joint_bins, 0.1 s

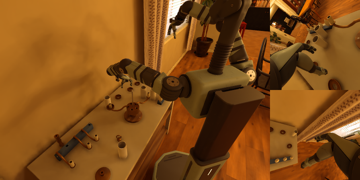R joints 148 -6 56 54 73 -38 -30, 554 -13 1332, 0 0 -100, 100 0 0, 81, tips 13 -11 103, 20 89 104, 5 90 105, -9 34 55. L joints 105 37 7 51 -40 -60 -78, 556 354 944, -1 0 -100, -18 98 1, 70, tips 12 2 105, 20 -80 105, 5 -80 105, -8 -34 55. Torso joints 793. Base. Camera -432 515 1642, 78 -18 -60, -25 -97 -2

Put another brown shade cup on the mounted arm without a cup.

128 128 128 128 128 128 128 255 128 128 128 128 128 128 128 128 128 128 128 128 125 133 133 123 142 142 143 223 128 128 128 128 128 128 128 128 128 128 128 128 128 128 128 128
